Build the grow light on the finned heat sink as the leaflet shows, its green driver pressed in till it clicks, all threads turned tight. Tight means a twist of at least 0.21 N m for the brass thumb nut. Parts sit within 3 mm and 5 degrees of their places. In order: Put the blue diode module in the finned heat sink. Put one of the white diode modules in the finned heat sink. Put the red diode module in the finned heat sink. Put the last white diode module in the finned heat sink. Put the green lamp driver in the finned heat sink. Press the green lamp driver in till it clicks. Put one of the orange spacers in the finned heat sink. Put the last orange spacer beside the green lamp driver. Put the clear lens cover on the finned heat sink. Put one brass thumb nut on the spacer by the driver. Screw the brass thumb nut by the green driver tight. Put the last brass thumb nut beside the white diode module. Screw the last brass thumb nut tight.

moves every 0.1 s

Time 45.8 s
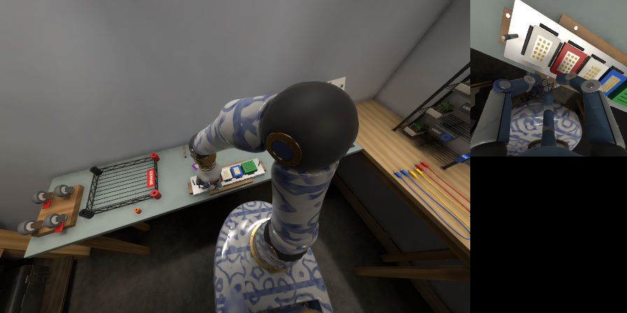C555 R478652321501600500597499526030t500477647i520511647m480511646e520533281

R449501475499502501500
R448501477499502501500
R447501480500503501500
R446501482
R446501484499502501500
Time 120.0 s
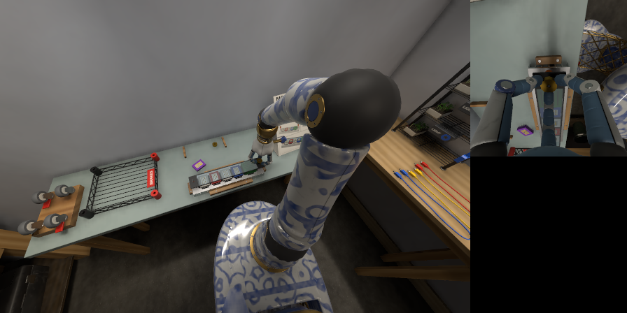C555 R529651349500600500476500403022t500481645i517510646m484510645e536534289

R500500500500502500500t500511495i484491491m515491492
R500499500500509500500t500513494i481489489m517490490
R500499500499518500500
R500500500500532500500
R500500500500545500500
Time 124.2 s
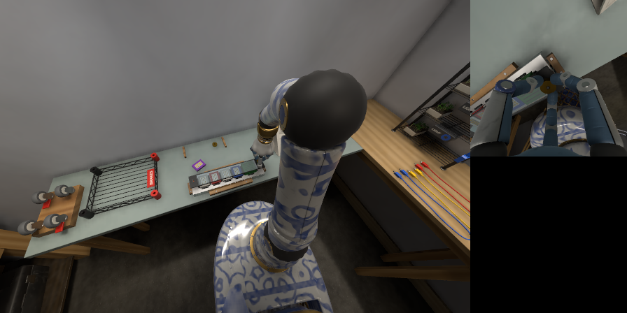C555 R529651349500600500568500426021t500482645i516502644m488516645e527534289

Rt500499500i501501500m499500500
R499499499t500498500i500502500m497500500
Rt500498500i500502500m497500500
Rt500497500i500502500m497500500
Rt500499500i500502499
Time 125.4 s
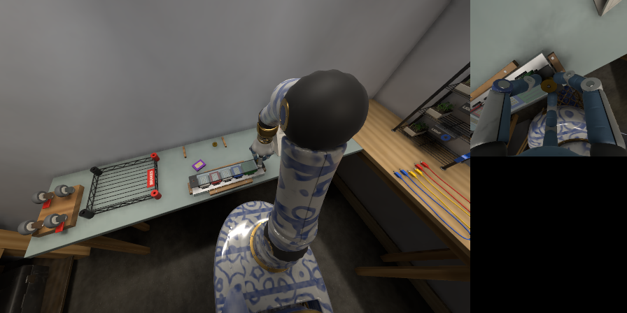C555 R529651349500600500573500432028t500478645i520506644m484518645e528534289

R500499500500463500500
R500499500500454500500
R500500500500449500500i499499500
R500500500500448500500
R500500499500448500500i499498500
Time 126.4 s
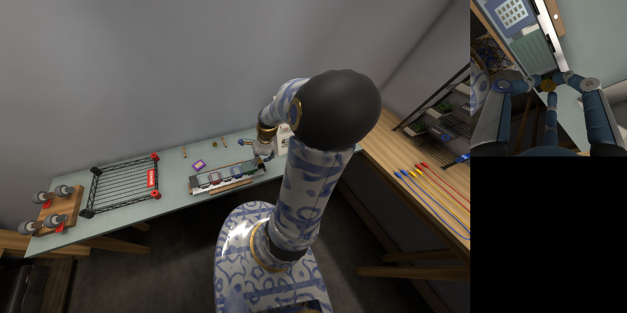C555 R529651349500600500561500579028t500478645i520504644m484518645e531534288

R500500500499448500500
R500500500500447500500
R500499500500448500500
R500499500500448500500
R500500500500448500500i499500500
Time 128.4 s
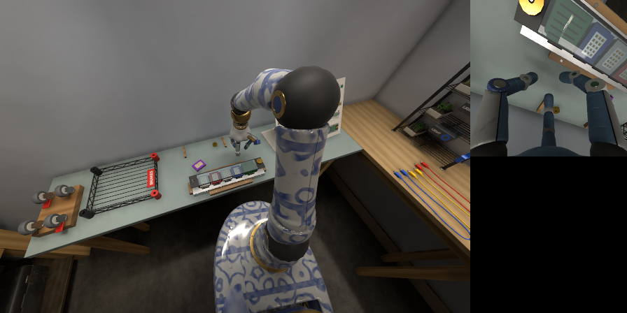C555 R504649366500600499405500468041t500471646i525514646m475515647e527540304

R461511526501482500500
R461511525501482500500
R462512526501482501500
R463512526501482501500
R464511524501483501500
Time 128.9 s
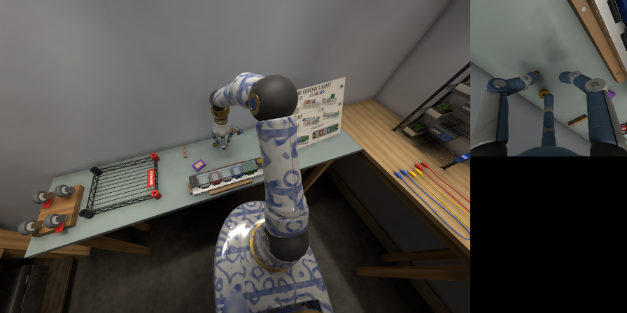C555 R484655379500600499421500439041t500471646i525514646m475515647e519552319

R468509521501485500500
R476507516501488500500
R484504511501492501500
R492502505501496501500
R498500502
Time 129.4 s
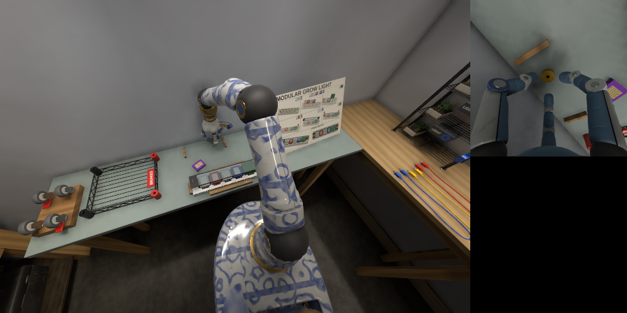C555 R472658387500600500434500425041t500471646i525514646m475515647e513560326

hold
hold
R501509500
R501517499t500502500i498499500m503498499
R501519499t500507500i496498500m505497499
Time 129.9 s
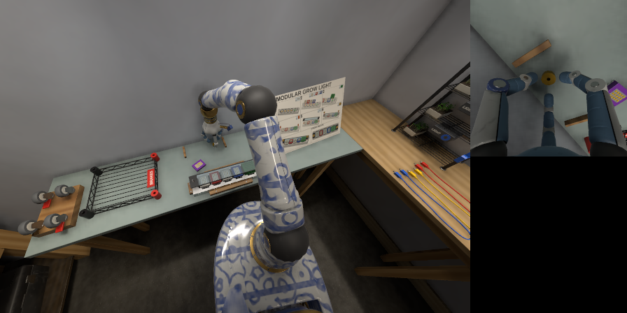C555 R473661387500600500434500425041t500471646i525514646m476514647e513561327

R501515499t500509501i496498500m505497500
R500508500t500504500i496498500
R500503500t500504500i496498500m504498500
Ri496498500m504498500
Rt500501499i499499499m502499499
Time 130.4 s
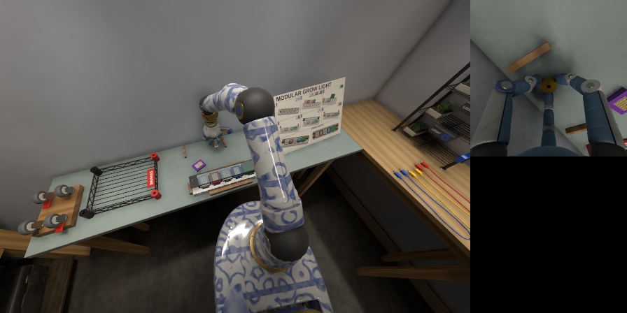C555 R473666387500600500434500425026t500480647i519511647m482511647e513563329

Rt500505498i494497497m506496497
Rt500507497i492495496m509494495
R500498500t500506498i494497497m506496497
R499490496500498500500t500506498i493496497m507495497
R497482490500495500500t500507497i491495496m509494496
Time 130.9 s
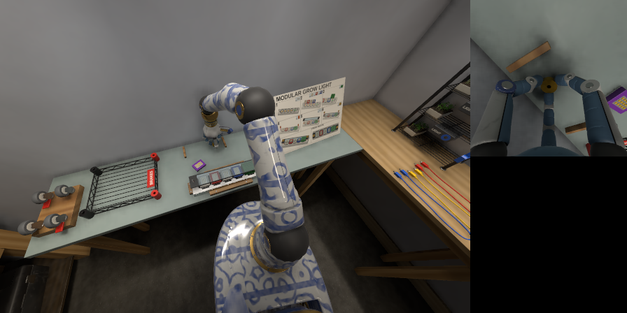C555 R473664386500600500435500424023t500481646i518510645m483510646e513562328

R494481481500490500500t500508497
R492485472500485500500
R491488467500483500500
R490489465499482500500
R489490465499481500500t500509496i489495495m511493494
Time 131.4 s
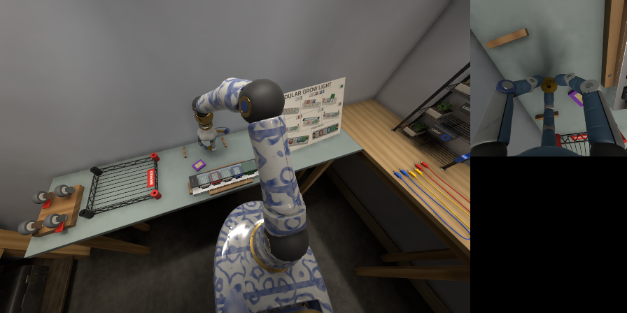C555 R469657372500600500456500410023t500481646i518510645m484510646e515553319

R489490465499481500500t500510495i487494494m512492493
R490489464500481500500t500511494i486493493m514491492
R490489465500481500500t500511495
R490490465499482500500i486492493
R489490465499482500500m513491493
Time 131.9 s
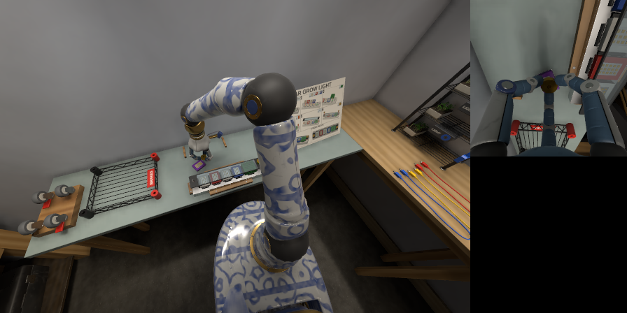C555 R463652353500600500489500401022t500482645i517510645m484510645e516545310

R489490465499482500500
R490490465500481500500
R490490465500481500500
R490490465499482500500
R490490467499483500500
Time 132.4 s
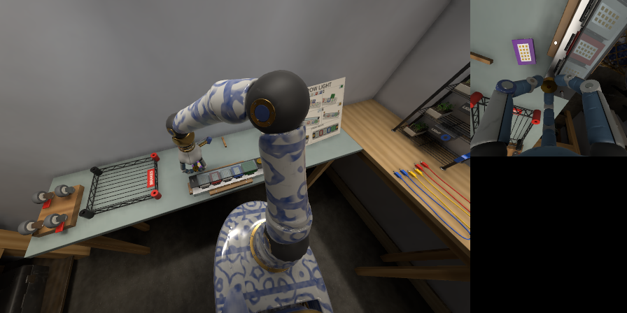C555 R458646335500600500523501403022t500482645i517510645m484510645e517540301

R491492471499485500500
R493493478500488500500
R496496485500492500500
R498497492
R500499498499499500500
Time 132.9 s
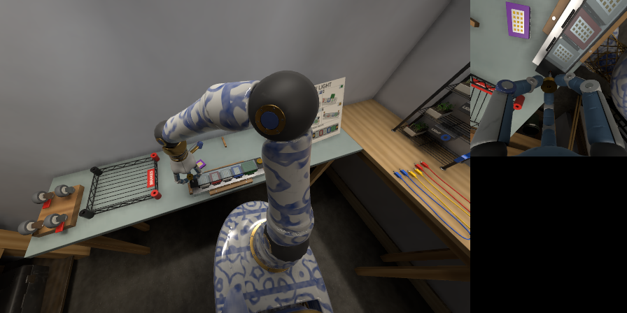C555 R455644324500600501541501409022t500482645i517510645m484510645e518538296

hold
hold
hold
hold
R501505500
R503510500
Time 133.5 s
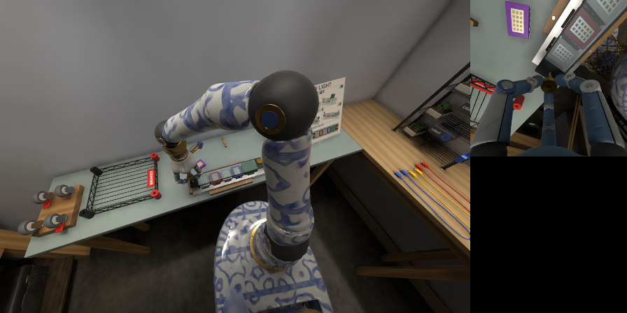C555 R455644324500600500541500409022t500482645i517510645m484510645e518538296

R502512500
R502510500
R501509500
R500508500500501500500
R500505500500508500500
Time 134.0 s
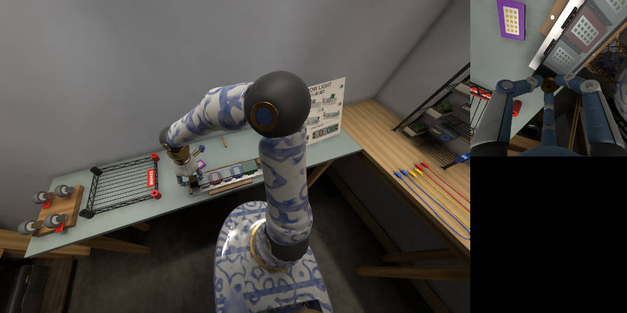C555 R456650325500600500540500408022t500482645i517510645m484510645e516540299

R500501500500518500500
R501500499500534500500
R501499500500548500500
R501499499500555500500
R501500499500556500500
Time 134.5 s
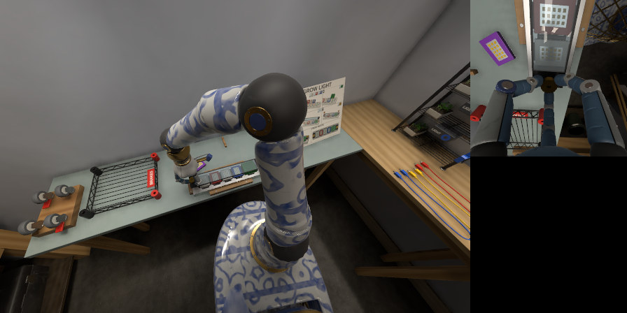C555 R456650324500600500486500401022t500482646i517509645m484510646e514539296

R501500499499556500500i487494494m513490493
R501500500499556500500
R501500500500556500500
R501500499500556500500
R501500500499556500500
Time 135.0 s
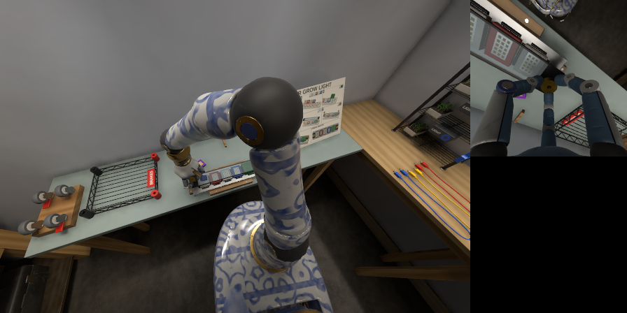C555 R456651324500600501405500470022t500482645i517510645m483510646e511538292

R501500500499555500500
R500500500500555500500
R500500500500556500500
R501500500500556500500
R501500500500556500500
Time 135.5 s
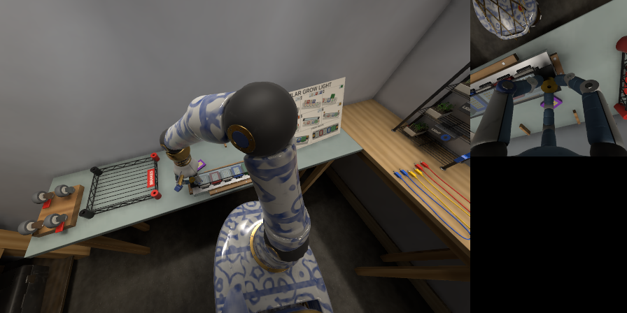C555 R456651324500600500424500565022t500482645i517510646m484510646e509538289

R501500500500556500500
R501500500500556500500
R501500500500556501500
R501500501500556501500
R501500501500556500500
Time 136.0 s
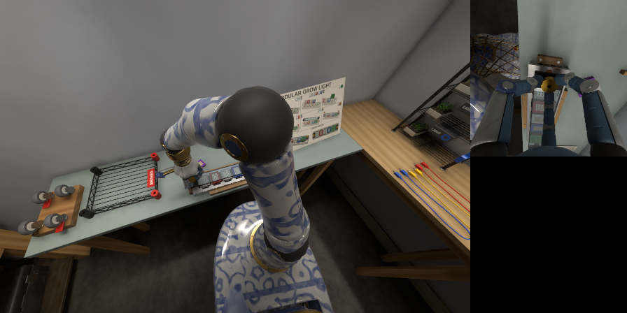C555 R456651324500600500515500599022t500481646i518509646m485510645e507538286

R501500501500556500500
R501500501500556500500
R501500501500556500500
R501500501500556500500
R501500501500556500500
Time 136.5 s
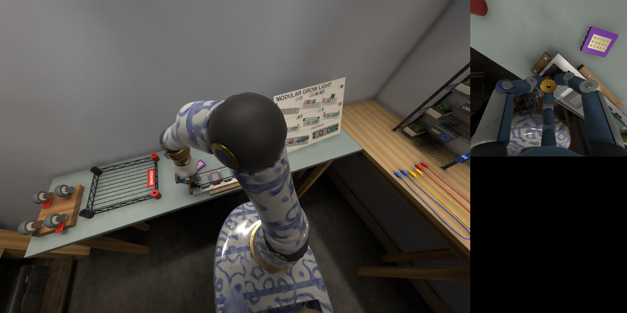C555 R456651324500600500592500539022t500481646i518508646m484509645e505538283

R501500501500556500500
R501500501500553500500
R501499501501539500500t500513494i487496494m512491493
R502500501501522500500
R502500501500509500500
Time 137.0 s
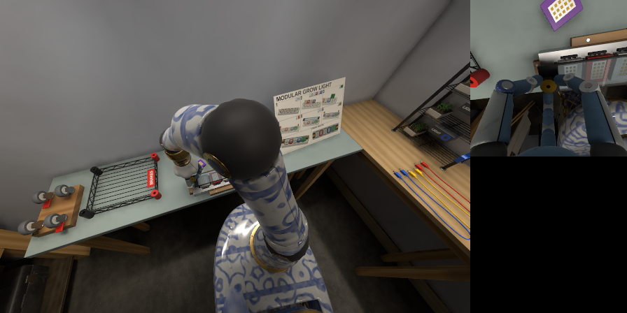C555 R456650324500600500594500466022t500481646i517509645m483509646e503538280

R501499500500503500500
hold
hold
R501500500500495499500t500510496i491495496m510494495
R501499500500490499500t500503499i497498499m504498499
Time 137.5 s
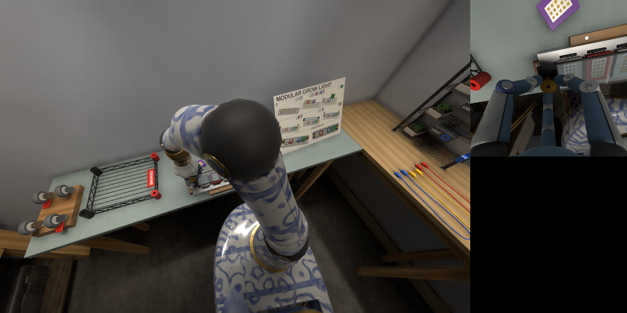C555 R456651324500600500592500461022t500481646i516509645m483508646e503538280

R500499500500480500500t500499500i501500500m500501500
R500499500500469500500t500499500i501501500m499501500
R500500500500457500500t500498500i501501500m499501500
R500500500500449500500t500498499i502501499m498501499
R501500500500446500500t500497499i503501499m498502499
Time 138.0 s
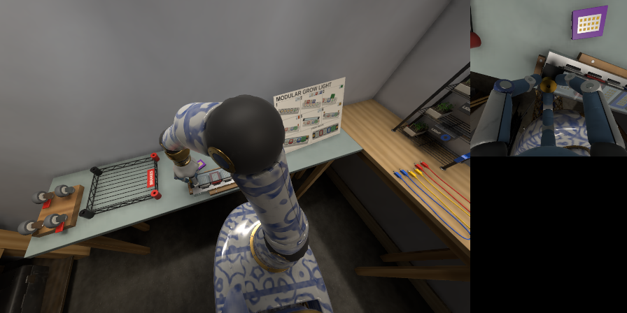C555 R456650324500600500599500513027t500478646i518511646m481509646e504538282

R500499500500445500500t500498500i502501500m497502500
R500500500500444500500t500498501i502501501m498502501
R500500500500444499500i502501501m498502501
R500500500500445499500
R500500500500445500500t500499500
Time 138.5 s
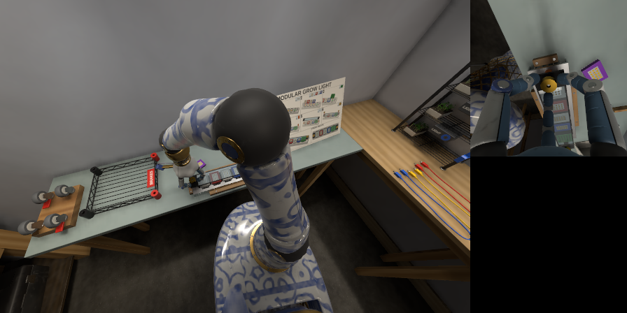C555 R456650324500600500533500595034t500475647i521512646m478512646e506538285

R500500500500445500500e503500503
R500499500500445500500
R500499500500445500500
R500500500500445500500
R500500500500445500500
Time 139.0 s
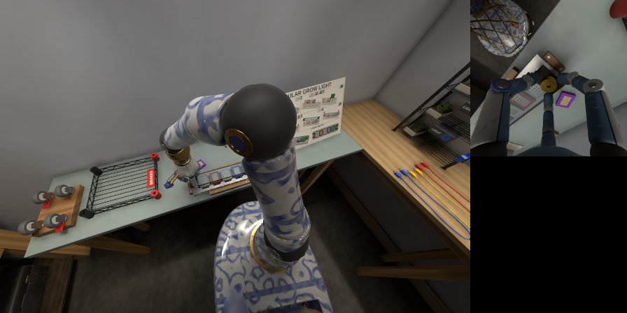C555 R456650324500600500438499578035t500474647i522512646m478512647e508538288

R500500500500445499500
R500500500500445499500
R500500500500445500500
R500499500500445500500
R500499500500445500500
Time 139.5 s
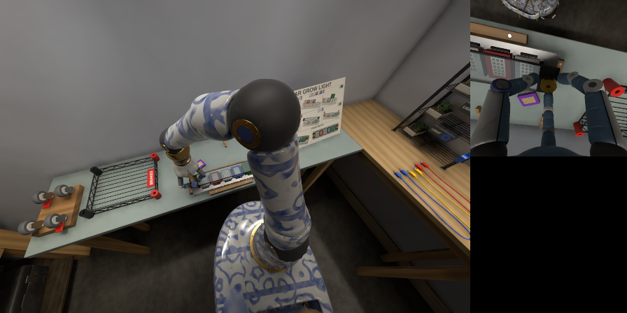C555 R456650324500600500400500500035t500474647i522512646m478512647e511538291

R500500500500445500500
R500500500500445500500
R500500500500445500500
R500500500500445500500e503501504
R500500500501444500500
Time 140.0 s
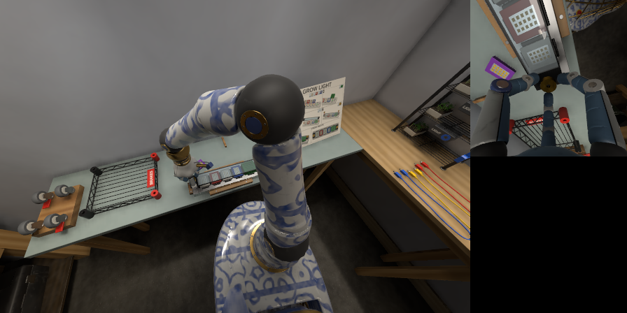C555 R456650324500600500455500411035t500474647i522512646m478512647e513539295

R500499499501444500500t500503500i498499500m502499500
R501499500500445500500t500505500i497498500m504498500
R500500500500448500500t500505500m504498500
R500500500500462500500t500504500i497498500m504498500
R500500500500478500500t500502499m502499499
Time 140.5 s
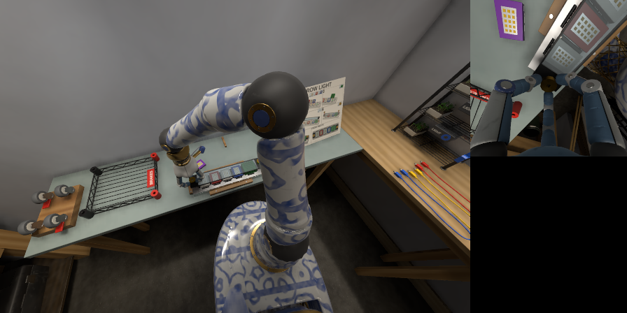C555 R456650324500600500543500410027t500479647i519511646m481510647e516540298

R500500500500490500500t500506498i493496498m507496497
Rt500510495i488493494m512493493
Rt500512494i485492492m515492492
hold
R500499500500502501500t500511495
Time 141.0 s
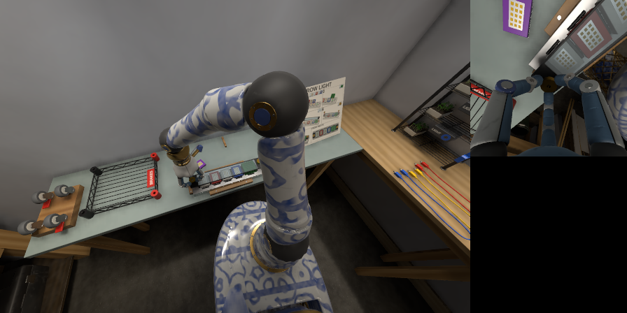C555 R456650324500600500551500414022t500481645i517510646m484509645e516540299

R500499499500509501500
R500499499500518500500
R500499500500534499500
R500499500500548500500
R500499500500555500500
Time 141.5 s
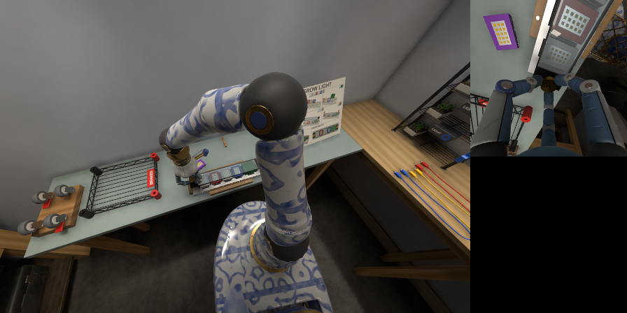C555 R456650324500600500507500400022t500481646i517510646m484510645e515539297

R501499500499556500500
R500499500499556500500
R500499499500556500500
R500499499500556500500
R500499500500556500500
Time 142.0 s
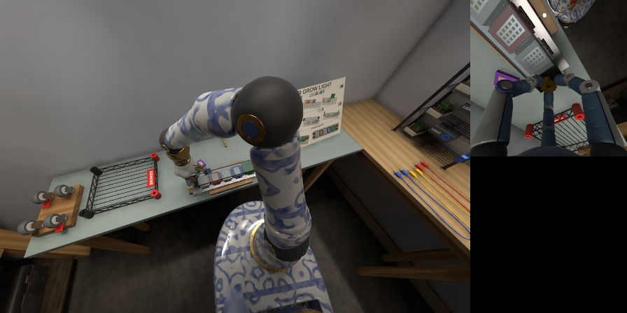C555 R456650324500600500425500434022t500481646i517509646m484509645e512538293

R501499500500556500500
R500499500500556500500
R500499500500556500500
R500499500500556500500
R500499500500556500500m513492493
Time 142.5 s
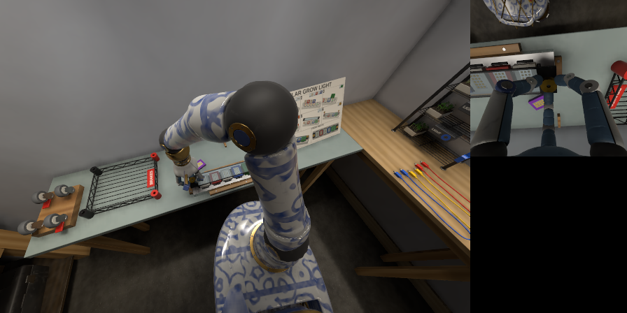C555 R456650324500600500404500529022t500481646i517510646m484509645e509538289

R500499500500556501500
R500499500500556501500
R500499500500556500500
R500499500500556500500
R500499500500556500500
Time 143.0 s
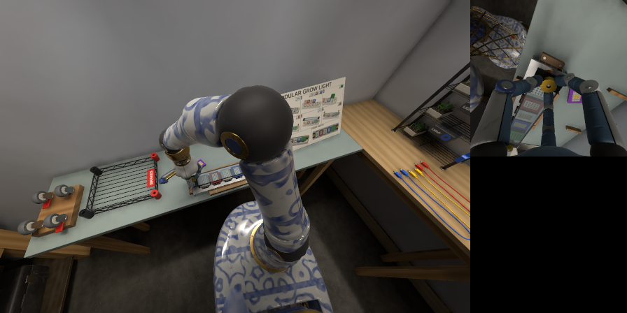C555 R456650324500600500484500599022t500481646i517510645m483509645e507538286

R500499500500556500500
R500499500500556500500
R501499500500556501500
R501499500500556501500
R500499500500556500500
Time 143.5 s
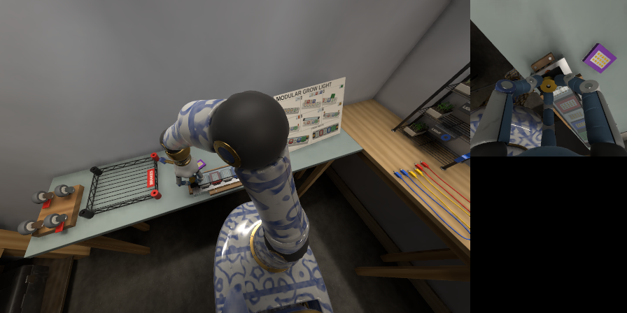C555 R456650324499600500576501565022t500481646i517510645m483509645e505538284

R500499500500556500500
R501499501500556500500
R501499501500553500500i486492492
R500499501500539500500
R500499500500523500500
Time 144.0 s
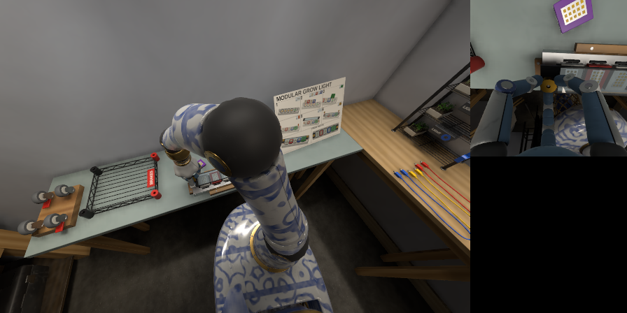C555 R456650324500600499598500479022t500481646i516510645m483509645e503538281

R501499500501510500500
hold
hold
R500499500500496499500t500508497i490494495m510494496
R500499500500490499500t500503499i497498499m504498499
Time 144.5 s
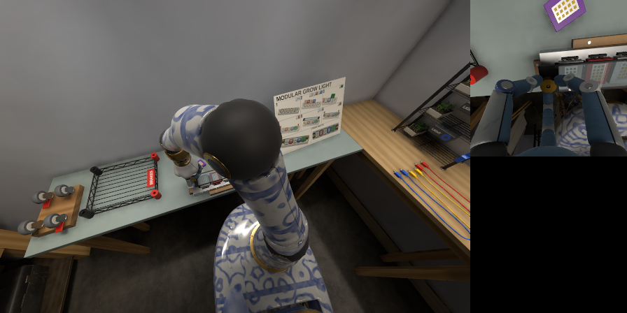C555 R456650324500600500596500472022t500481646i516510645m483509645e503538280

R500499500500480500500t500499500i501500500m500501500
R500499500500470500500t500499500i501500500m500501500
R500499500500459500500t500498500i502500500m499502500
R500499500500450500500t500498500i502501500m498502500
R500500500499447500500t500497499i502501499m498502499
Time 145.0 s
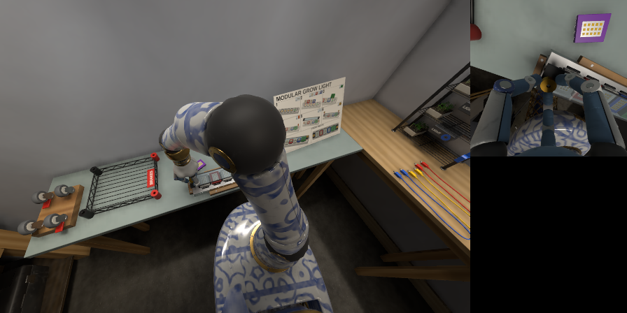C555 R456650324500600500595500532028t500478646i518511646m481510646e504538282

R500500500500446499500
R500500500500446500500t500498500i502501500m498501500
R500500499500446500500i503501501m498501501
R500500500500446500500t500499501m499502501
R500500500500446500500t500499501i502501501m499501501
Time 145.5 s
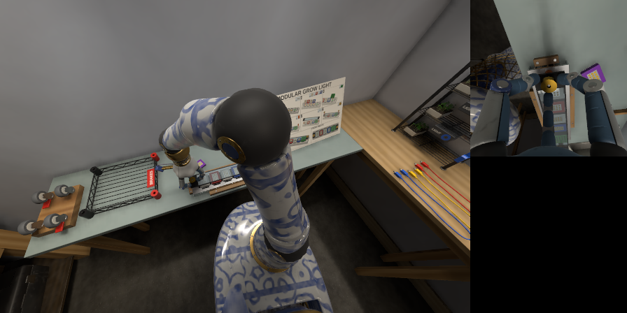C555 R456650324500600500526500597033t500475646i521512646m478512646e507538285

R501499500500446500500
R501500500500446499500
R500500500500446499500
R499500500500446500500
R500499500500446500500
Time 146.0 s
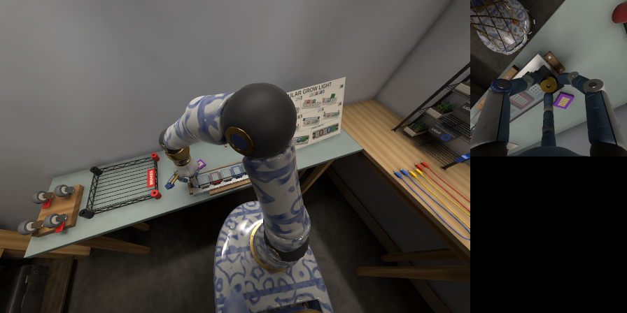C555 R456650324500600500434500575035t500474647i522513646m478513647e509538288

R501500500500446500500e502500503
R500500500500446500500
R500500500500446500500
R500499500500446499500
R500499500500445500500
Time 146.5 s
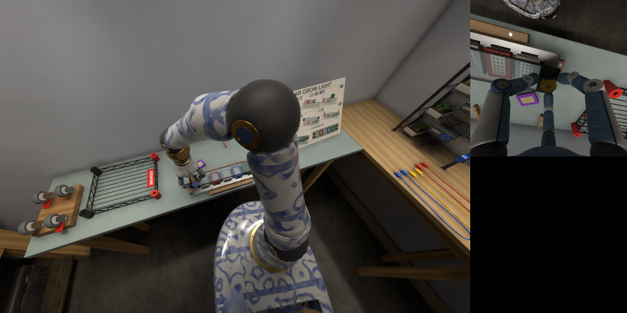C555 R456650324500600500401500486035t500474647i522513646m478513647e510538291

R499500500500446500500
R500500500500446500500
R500500500500446500500
R501500500501446500500
R500500500501446500500
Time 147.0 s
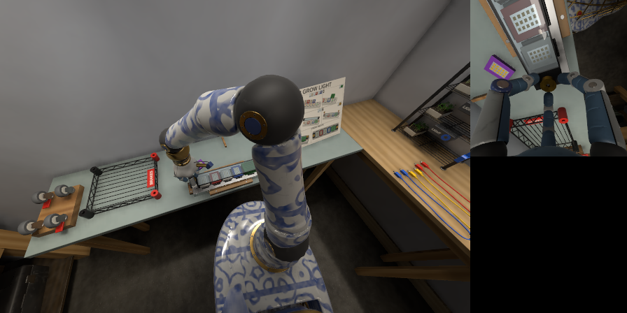C555 R456650324500600500457500410035t500474647i522513646m478513647e513539295

R500500500500446500500t500503500i498499500m503499500
R500500500500446500500t500505500i496498500m505498500
R500500500500449500500t500505500
R500500499500462500500t500504500i496498500m504498500
R500500500500478500500t500502499i498499499m503498499
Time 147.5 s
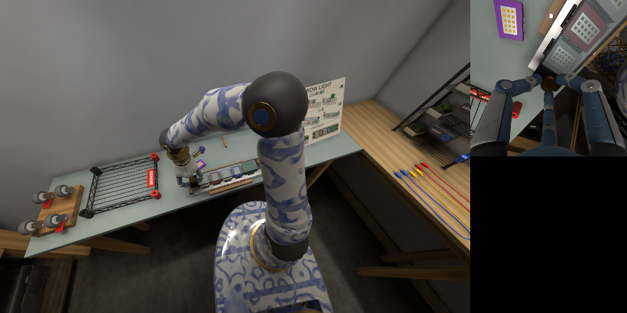C555 R456650324500600500543500410026t500479647i519511646m482511647e516540299

R500499500500490501500t500507497i492495497m508495496
Rt500510496i489493495m511493494
R500499500500500500500i490493495m510494495
Ri490493495m510494495
Rm510495495
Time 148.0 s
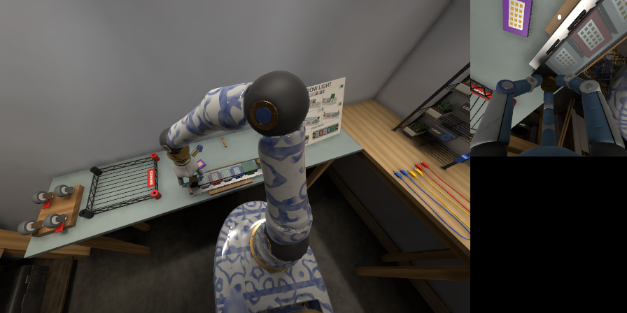C555 R456650324500600500551500414022t500481646i517511646m484509646e516540300

R500499500500502500500
R500499500500508500500
R500499500500518500500
R500500500500534500500
R500500500500548500500
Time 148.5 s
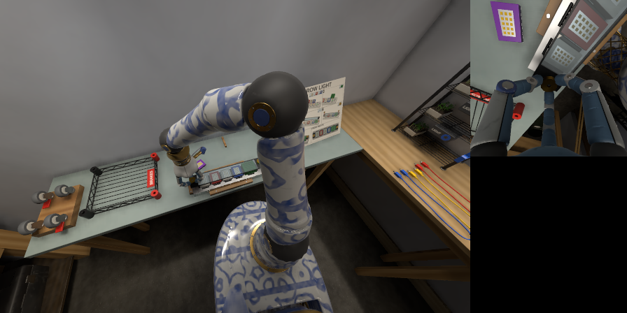C555 R456651324500600500526500403022t500481646i517510646m485510646e515540298

R501499499500555500500
R501499499500557500500t500510495i487493493m511492494
R501500500499557500500t500512494i486492492m513491493
R500499500499556500500i485492492
R500499500500556500500
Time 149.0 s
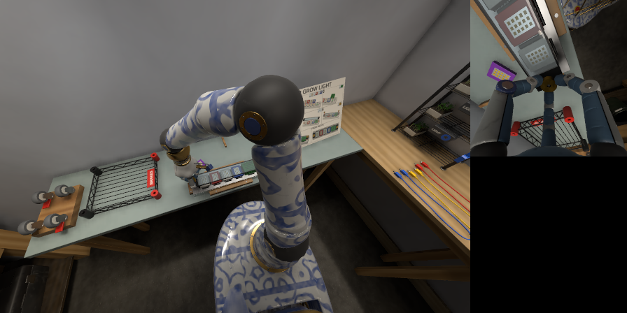C555 R456651324500600500432500427022t500481646i517510646m485510646e512539294

R500499499500556500500
R500499499500556500500
R500499500500557500500
R500499500500557500500
R500499500500556500500
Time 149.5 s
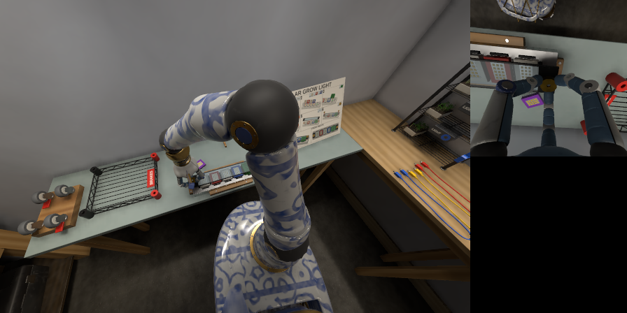C555 R456651324500600500401500510022t500481646i517510646m485509646e510538290

R500499500500556501500
R500499500500556501500
R500499500500557500500
R500499500499557500500
R500499500500556501500
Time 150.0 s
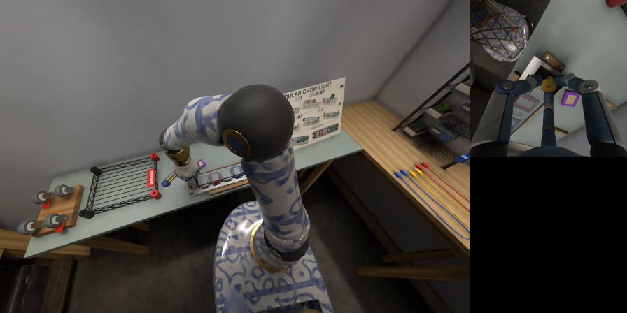C555 R456651324500600500467500594022t500481646i517510645m484509646e508538287

R500499500500556501500
R499499500500556500500
R499499500500557500500
R500499500500557500500
R500499500500556500500
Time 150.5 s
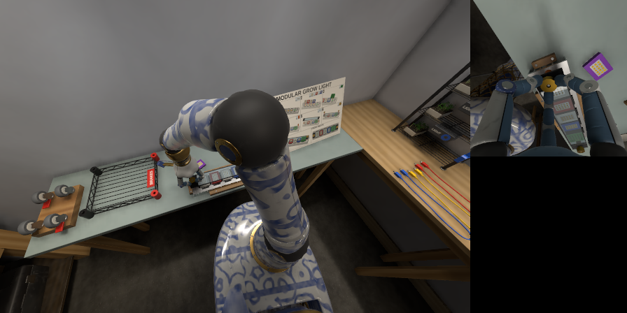C555 R456651324500600500563500577022t500481646i517510646m484509646e505538284

R500499501500556500500
R500499501501556500500
R500499501501556500500
R500499500500554500500
R500499500500540501500
